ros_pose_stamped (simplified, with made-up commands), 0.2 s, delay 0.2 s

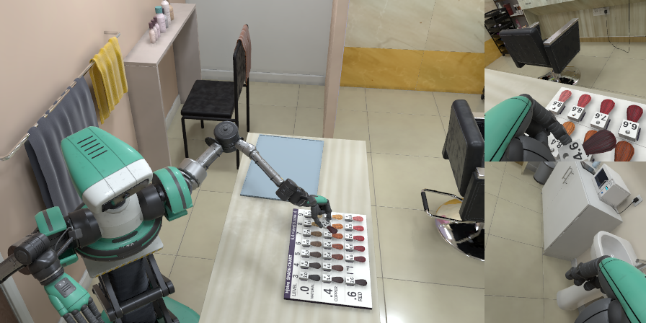R 501 -206 1171, 1 1 -100, 92 38 1, 96, tips 15 -12 123, 21 106 124, 4 106 125, -13 107 122, -28 104 102. L 364 671 930, 34 13 -93, 15 -99 -8, 11, tips 16 -28 124, 16 -64 126, 7 -45 63, -10 -43 56, -22 -41 51. Base. Camera 1319 -212 2191, -69 39 -61, 51 86 -2
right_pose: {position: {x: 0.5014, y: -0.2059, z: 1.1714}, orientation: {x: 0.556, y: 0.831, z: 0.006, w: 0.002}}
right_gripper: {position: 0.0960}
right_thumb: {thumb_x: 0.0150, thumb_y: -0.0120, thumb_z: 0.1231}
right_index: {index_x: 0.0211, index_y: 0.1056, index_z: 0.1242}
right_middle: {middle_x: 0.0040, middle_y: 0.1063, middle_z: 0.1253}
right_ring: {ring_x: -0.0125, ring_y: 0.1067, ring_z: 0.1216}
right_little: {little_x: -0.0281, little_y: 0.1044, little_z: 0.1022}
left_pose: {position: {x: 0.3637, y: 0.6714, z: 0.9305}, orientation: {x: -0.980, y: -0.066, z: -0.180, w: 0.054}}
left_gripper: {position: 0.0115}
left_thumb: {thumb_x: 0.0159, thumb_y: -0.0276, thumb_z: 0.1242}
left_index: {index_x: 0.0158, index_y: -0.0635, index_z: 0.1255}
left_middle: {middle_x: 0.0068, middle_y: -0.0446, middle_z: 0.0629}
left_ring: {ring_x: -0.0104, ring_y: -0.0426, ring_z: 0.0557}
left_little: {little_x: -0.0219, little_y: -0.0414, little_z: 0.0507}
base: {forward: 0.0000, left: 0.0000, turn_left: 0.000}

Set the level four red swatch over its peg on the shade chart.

right_pose: {position: {x: 0.5017, y: -0.2059, z: 1.1712}, orientation: {x: 0.556, y: 0.831, z: 0.006, w: 0.002}}
right_thumb: {thumb_x: 0.0149, thumb_y: -0.0120, thumb_z: 0.1231}
left_pose: {position: {x: 0.4412, y: 0.6609, z: 0.9236}, orientation: {x: -0.958, y: -0.211, z: -0.184, w: 0.068}}
left_gripper: {position: 0.0000}
left_thumb: {thumb_x: 0.0172, thumb_y: -0.0397, thumb_z: 0.1211}
left_index: {index_x: 0.0174, index_y: -0.0512, index_z: 0.1220}
left_middle: {middle_x: 0.0068, middle_y: -0.0447, middle_z: 0.0629}
left_ring: {ring_x: -0.0106, ring_y: -0.0428, ring_z: 0.0554}
left_little: {little_x: -0.0215, little_y: -0.0414, little_z: 0.0507}
base: {forward: 0.0001, left: -0.0001, turn_left: 0.000}
